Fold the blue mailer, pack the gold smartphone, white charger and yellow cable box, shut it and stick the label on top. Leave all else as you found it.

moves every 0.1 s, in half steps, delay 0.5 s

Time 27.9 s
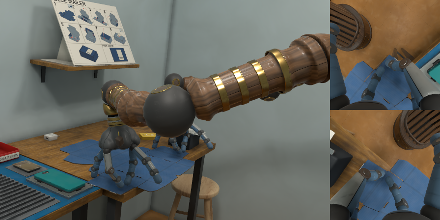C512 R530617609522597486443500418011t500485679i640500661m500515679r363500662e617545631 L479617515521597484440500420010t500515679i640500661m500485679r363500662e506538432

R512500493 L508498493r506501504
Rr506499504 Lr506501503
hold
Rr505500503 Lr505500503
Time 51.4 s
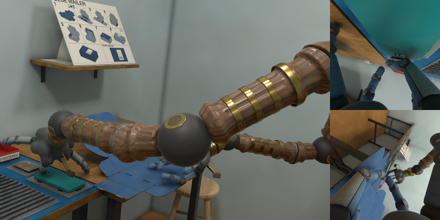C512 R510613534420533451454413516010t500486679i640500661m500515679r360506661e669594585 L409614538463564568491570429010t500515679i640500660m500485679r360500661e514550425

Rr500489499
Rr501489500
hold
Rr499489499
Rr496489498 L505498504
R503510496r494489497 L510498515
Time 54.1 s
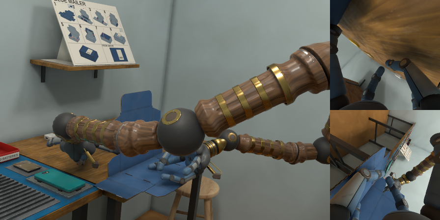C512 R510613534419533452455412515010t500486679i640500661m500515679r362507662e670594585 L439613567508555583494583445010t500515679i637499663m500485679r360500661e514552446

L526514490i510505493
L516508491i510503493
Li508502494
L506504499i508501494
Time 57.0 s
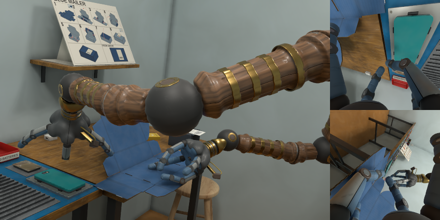C512 R510613534419533452455412515010t500486679i640500661m500515679r362507662e670594585 L430602529482586547516550415010t500515679i640500661m500485679r360500661e507530413

Rr496489498
Rr494489497
Rr494489496 Lt500511499i499500500m500492500r503500502
Rr493489495 Li483500511r515500510
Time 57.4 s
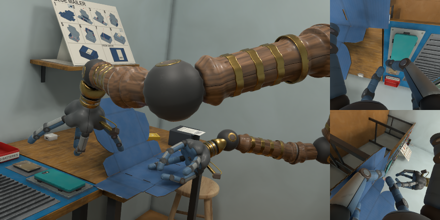C512 R510613534419533452455412515010t500486679i640500661m500515679r363507662e670594585 L439596523477591533529539413010t500515679i640500661m500485679r360500661e505523409

Lt500513500i482500511m500492500r518500511
Rr495489496 Li482500511m500492500r518500511
Rr495489497 Li481500509m500492500r519500509
Rr496489497 Li481500508r519501508
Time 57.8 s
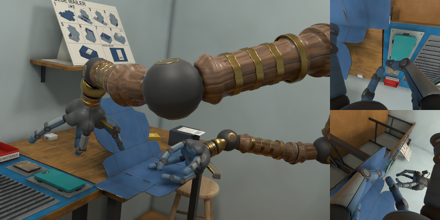C512 R510613534419533452455412515010t500486679i640500661m500515679r362507662e670594585 L439596523478592533529538412010t500515679i640500661m500485679r360500661e505522409

Rr497489498 Li480500507r520501507
Rr498489498 Li480500506r520500506
Rr499489499 Li480500505r520500505
Li480500504r520500504
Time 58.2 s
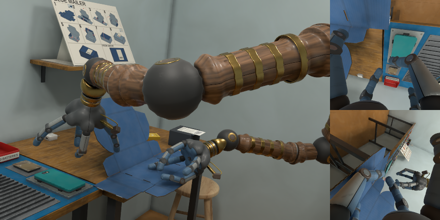C512 R510613534419533452455412515010t500486679i640500661m500515679r362507662e670594585 L439595523478592533529538412032t500529679i624500671m500477679r377499671e505522409

Li480500502r520500502
Rr497489498 Li480500501r520500501
Rr495489497 Li480500500r520500500
Rr494489496 Li480500499r520500499
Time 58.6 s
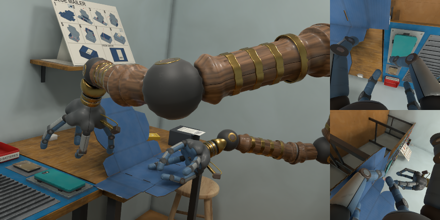C512 R510613534419533452455412515010t500486679i640500661m500515679r362507662e670594585 L439595523478592533529538412039t500530679i601500680m500471679r400500680e505522409

Rr493489496 Li480500498r520500498
L503500501i482500498r518500498
Rr494489496 Li484500498r516500498
Rr497489497 Li485500498r515500498
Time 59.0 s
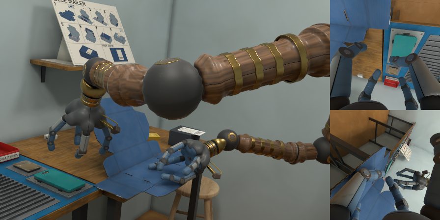C512 R510613534419533452455412515010t500486679i640500661m500515679r363507662e670594585 L439595523478592533529538412040t500530679i576500684m500471679r424500684e505522409

Rr500489499 Li486500498r514500498
Rr501489499 Li486500497r514500497
R504510498r503488501
R504494495487496493500r501488500
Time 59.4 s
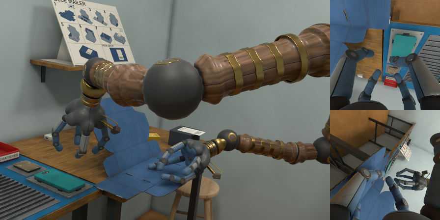C512 R510613534419533452455412515010t500486679i640500661m500515679r362507662e670594585 L439596523478592533529538412040t500530679i552500682m500471679r448500682e505522409

R510478492489494492500r497489499 Li498500500r502500500
R530476488496490493500r494489497 L508498502498506501500
R551482488507486496500r494490496e516486537 L517498506496514502500
R567498488518480499500r496498497e524476551 L526496513492524502500
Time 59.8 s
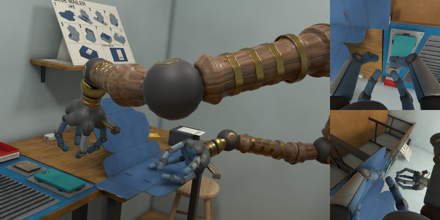C512 R510613534419533452455412515010t500486679i640500661m500515679r363507662e670594585 L439596523478592533529538412040t500530679i535500680m500471679r465500680e505523409

R577516487524476498500r500505500e525468562 L533496518490532503500
R581524490529476498500r502508501e525464566 L536498519490536503500
R582526491530476500500e522464565 L537502518489536501500
R581524494530474500500e520462562 L536500519489536501500
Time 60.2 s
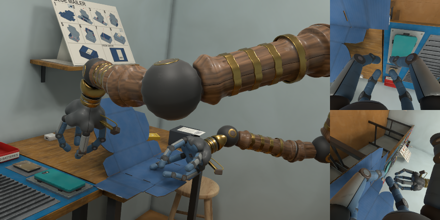C512 R512610533422535449452414514010t500486679i640500661m500515679r361496661e670594587 L439596523478592533527538412040t500530679i530500679m500471679r470500679e505522409

R580524497529474498500e516462558 L537500521489536501500
R581524498530474497500e513460557 L536498519489536501500
R581524501531474499500e511460553 L538500520491536500500
R577520503530474500500 L537500518492536502500
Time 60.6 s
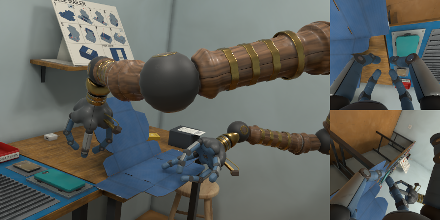C512 R528613530430546445451414491010t500486679i640500661m500515679r359497660e677587600 L446596527484594531506533406040t500530679i530500679m500471679r470500679e503519411

R576520506530476500500 L537500518490536503500
R573520508531476499500 L536498519490536503500
R568520511531476499500 L537498521489536501500
R550528516531478499500e489476529 L537500521489536501500e490484540
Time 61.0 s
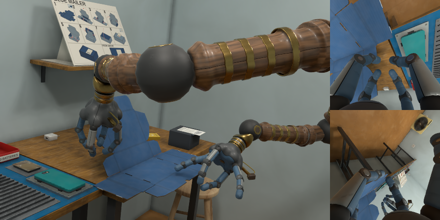C512 R546619529441559445454419463010t500486679i640500661m500515679r361500661e683579612 L453596531491596527479525405040t500530679i530500679m500471679r470500679e501516416

R530536522532480500500e479486521 L536500519489536501500e490482540
R518540524533482502500e470490516 L537500518490536503500e492486539
R513540527533482502500e469492515 L537500518490536503500e494488540
R509538529533482502500 L537500518489536501500e494490542
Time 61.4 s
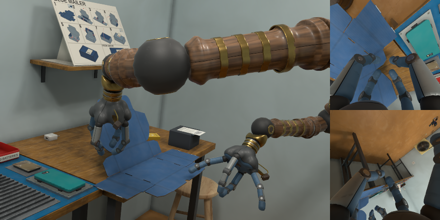C512 R563624531450571450464430438010t500486679i640500661m500515679r361500661e686571622 L461596535495597522453517414040t500530679i530500679m500471679r470500679e499514422

R508538532533484502500 L537498521489536501500e495490544
R507536533534484504500 L536500519489536501500e496492543
R507534533534484504500 L538500520492536502500e496490543
R505530534535484501500 L538500520492536502500
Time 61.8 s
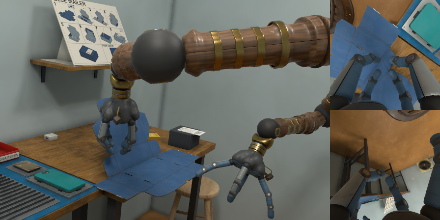C512 R571632536456581461475448418010t500486679i640500661m500515679r361500661e683566627 L469597539499599515430510429040t500530679i530500679m500471679r470500679e497510429

R503528535533484502500 L539502524489532501500
R496524530529486502500 L538516541492524502500
R487516526524490503500 L542530559496514502500
R471508518514494501500 L543540574498506501500e512524587
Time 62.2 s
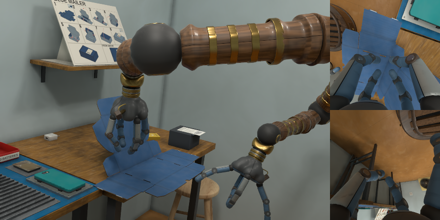C512 R572641544458588477489470405010t500486679i640500661m500515679r361500661e678565630 L477597544501600507413504451040t500530679i530500679m500471679r470500679e496507438

R459500509 L543544582500502500500e516524592
R462498505 L532554571
R474498503 L521566555
R488496500501500502500 L509566529
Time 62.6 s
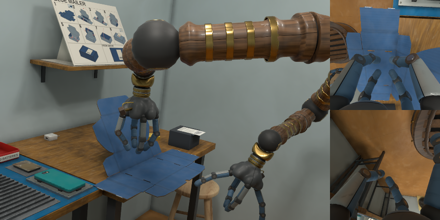C512 R572647552458591494501493400010t500486679i640500661m500515679r361500661e671563631 L485599550500600500404500473040t500530679i530500679m500471679r470500679e496506448

R497496499 L500558509
L497540499e509524513
L501522497e506510506
L500520496r499500501
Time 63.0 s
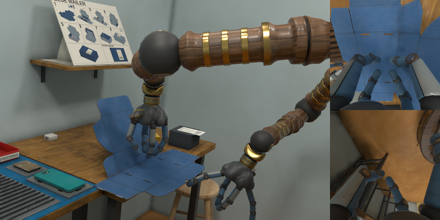C512 R565648555458591498504499400010t500486679i640500661m500515679r361500661e664564631 L494609567501600499403500476040t500530679i530500679m500471679r470500679e499512466

Lt500502501m500499501r498501501
Lm500498501
Lt500503502i499501501m500498502r497501502
Lr496501502
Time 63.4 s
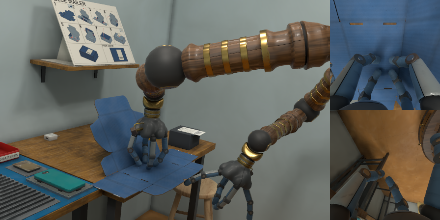C512 R563648555458591498504500400010t500486679i640500661m500515679r361500661e663564631 L494621571500600499403500476039t500529679i530500679m500471679r471500678e502519472

Lt500504502i499502501
hold
R497500499 Lt500501500i500501500m500499500r499500500
Lm500498500r498500501
Lt500502500
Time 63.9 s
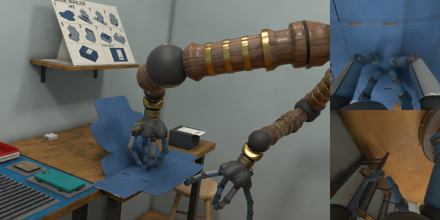C512 R563648555458591498504500400010t500486679i640500661m500515679r361500661e663564631 L494621571500600500403500476039t500529679i530500679m500471679r471500679e502519472

Rr497500499 Lm500497501r497501502
Rr496501498 Lt500503502m500498502
R500492500 Lm499497503r496502503
R496480500r500501499
R491464500r503500501e495498503 Lt500501501m500499501r498500501
R486448503r503499501 Li499500501m499499501
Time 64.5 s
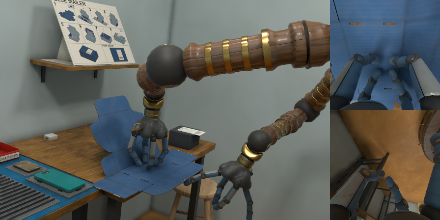C512 R563648555458591498504500400010t500486679i640500661m500515679r361500661e663564631 L494621571500600500403500476039t500529678i530500678m500470678r471500678e502519473

R477436508r501498500 Lm499498501r496500501
R469434515501502497500r495496496 Lm499497501r496501501
R462440523501502493500r490496493 Lt500502501i499501501r495501501
R455446530501500486500r489496493 L503520496r495501502
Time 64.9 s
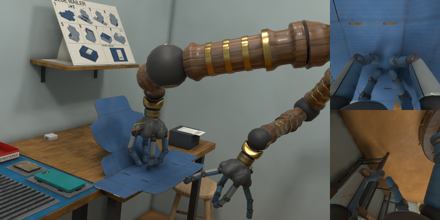C512 R563645556458591498504500400010t500486679i640500661m500515679r362501662e662563631 L494621571500600500403500476039t500529679i530500679m500471679r471500679e502519472

R450454534501500481500r490496494
R449468535500502479500r490497494
R451480532499502482500r489498492 Lt500501500i500501500m500499501r501500501
R462490523499502487500r488499492 Li501501500
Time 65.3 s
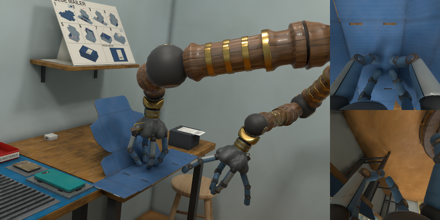C512 R558633558460591499504500400010t500486679i640500661m500515679r369500666e659561633 L494621571500600499403500476039t500529679i530500679m500470679r471500678e502519472

R478498514500504491500r490500493 Lt500502501m501499502r501499502
R489500506r493501495 Lm500498502
Rr493500495 Lt500503502i501500501m500496503r498499503
Rr495499496 Lt500503502i501499502m499494503r496499503
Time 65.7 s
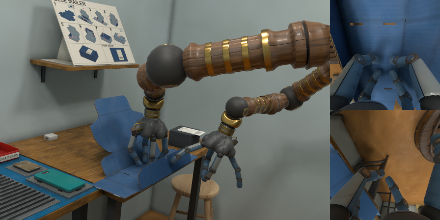C512 R548625565473596499505500400010t500486679i640500661m500515679r366499665e645554636 L494621571500600499403500476039t500529679i530500679m500471678r470500678e502519473

Rr497497497
R502502499500502500500r499495498
R516504491501502506500r500494499 Lt500501500i501498500m499497500r496500500
R537508489501504513500r501494500 Lt500502500i502498500m499496500r495500499
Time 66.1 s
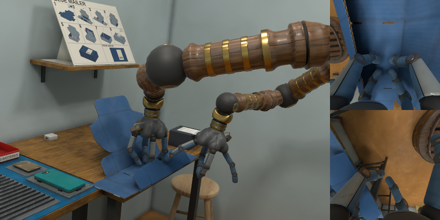C512 R545624567477597499504500400010t500486679i640500661m500515679r363501664e639552636 L494621572500600500403500476037t500529678i530501678m501472679r472500679e502519472

R561518494499504519500r502495500 Li503497500m499494500r493501499
R573522508497500515500r500499500 Lt500503501i504497501m499494501r492501500
R575516529494494506500r497503498 Lt500504502i505498502m499494502r494502501
R570508548493488492500r494508497e575452536 Lt500505503i505498504m499494504r497501503
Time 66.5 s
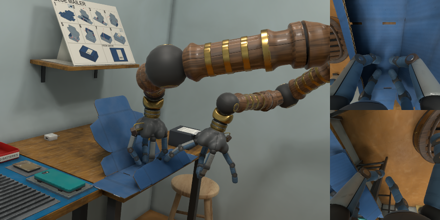C512 R546624567476597499504500400010t500486679i640500661m500515679r363500663e640552637 L494621572500600500403500476038t500529679i529501679m500472679r472500679e502519472

R561498557489484481500r494508496
R550490562488478475500r497502498 L504514491t500502502i501500502m500500502r504499502
R538486566486476474500r501498500 L507508487500500496500i502500502m501500503r508498501
R530484568484476475500 L509502475497500490500i503500501
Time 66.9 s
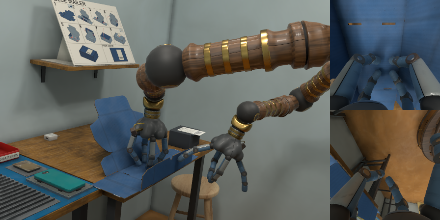C512 R558628567464593498504499400010t500486679i640500661m500515679r364496662e657554638 L494621572499600500403499476039t500528677i529500677m500470677r467500677e502519472

R526482568485474476500e491426530 L510496456495500482500i504499502m501499502r509497500
R518482558487476480500 L508496445495500475500i502499500m501498500
R513486543489482483500 L505502447495502475500i499500499m500499498r500500499
R507492526492490490500r498499499 L503510460497502481500t500503500m500500498r495501499
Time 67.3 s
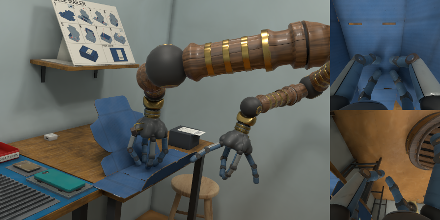C512 R572627580478597487517491402010t500486679i640500661m500515679r358503659e670540648 L494621571500600500403500476039t500530679i529500679m500471679r467501679e502519472

R503496510497496495500 L504516477t500505501r494502500
R501498502 L504518486497500495500t500509504e505508509
L504516491t500514506r495502501
Lt500517508r492503502
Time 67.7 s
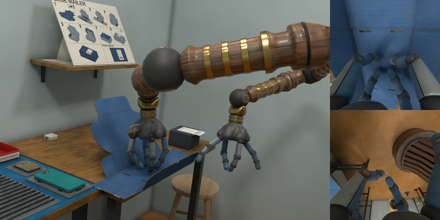C512 R578624594496597475531477408010t500486679i640500661m500515679r361501661e670524654 L496620563513599498403512477039t500529679i532499680m501470680r477498679e501521466

Lt500520509r489503503
Lr488503503
Lt500521509r490502503
Lt500522509r494500503
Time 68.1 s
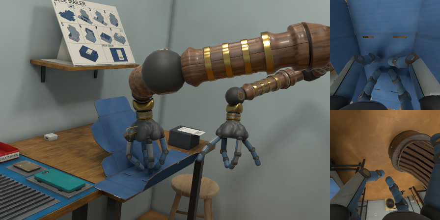C512 R579623596501596472533473410010t500486679i640500661m500515679r359500660e668521655 L496620560518598497404517478036t500525676i530500679m501470679r473499678e501522463

R498502496
hold
hold
hold
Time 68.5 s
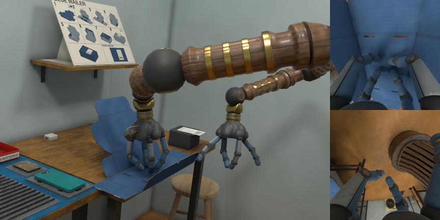C512 R579624596501596472533473410010t500486679i640500661m500515679r359500660e668521655 L497620560518598496404516478037t500527678i530500679m501470679r467502679e501521464

R495492503
R484484509500498500500
R462478523502494499500
R440474533503490496500
R421478527503488496500r501500500e415482499
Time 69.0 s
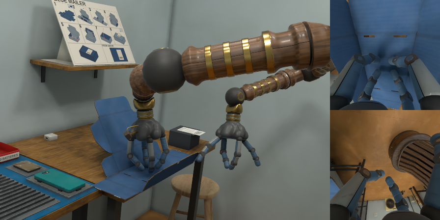C512 R579624596501596472533473410010t500486679i640500661m500515679r359500660e668522655 L497620560517598497404516478037t500527679i530500679m501470679r466502680e501521464

R414486509503484496500e400484493
R422494486504482495500r499500499
R433502466505482497500r497499498 Lt500503500r505498498
R457512451505482497500r494499496 Lt500504499r509496497
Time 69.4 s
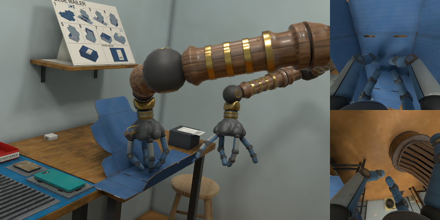C512 R575621599501596473535474410010t500486679i640500661m500515679r360500661e664520655 L497620560517598497404516478038t500527679i530500679m501470679r466502680e501521464

R478516444505484497500r494500496 L501522490t500505498r513495496
R496516452504490498500r494501496 Lt500509501r512497497
R507512464503496501500r496502497 Lt500514505r506501500
R509506479503498501500r499503499 Lt500518510i499500500r497504504
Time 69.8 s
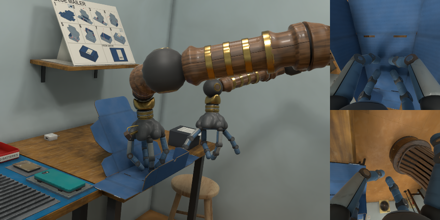C512 R558618602508596475545474415010t500486679i640500661m500515679r363500663e644517654 L497620560517598497404516478037t500527679i530500679m501470679r466502680e501521464

Rr503503502
Rr506502503 Lt500505507r487504503
Rr506501503 Lt500505507r491504500
Rr506499503 Lr492504499
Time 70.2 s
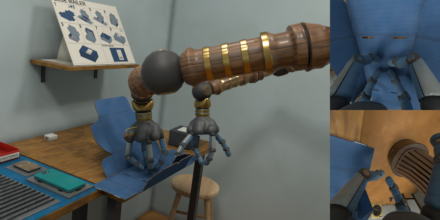C512 R551621591513597479554475419010t500486679i640500661m500515679r358499659e631519650 L496621560518598497404517478035t500524673i530500679m501470679r478496676e501522463

Rr501497501 Lt500512508r491502500
Rr496495498 Lt500519508r493499501
R500494509500502500500r494495497 Lt500526508r499497501
R497488527498504501500r494498496e506488506 Lt500527506r504497501
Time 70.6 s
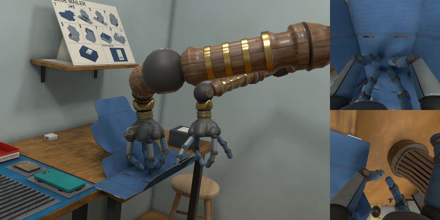C512 R552622589513597480554476420010t500486679i640500661m500515679r359502660e630520649 L497620560518598496404516478036t500526676i529500679m501470679r476500678e501521464

R507480546496510502500r495501497 Lt500524505
R528476562496518505500r499505499 Lt500524505
R540472565497518504500r502504501 Lt500526506r503500500
R541466562500510500500r504502502e561476519 Lt500525508r503499501
